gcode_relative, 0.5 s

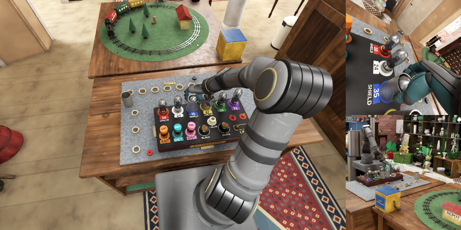R 471 -14 122, 0 0 -100, 70 71 0, 42, tips 13 13 104, 18 67 105, 3 67 105. Base. Head -9 56. Camera 9 148 725, 55 -8 -83, -15 -99 0

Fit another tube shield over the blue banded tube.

G91 G1 X1.3 Y0.1 Z19.9 A0.0 B0.0 C0.0 S58.2
M100 (thumb) 0.0 -12.3 0.1
M100 (index) 0.4 11.8 0.2
M100 (middle) -0.3 12.7 0.2
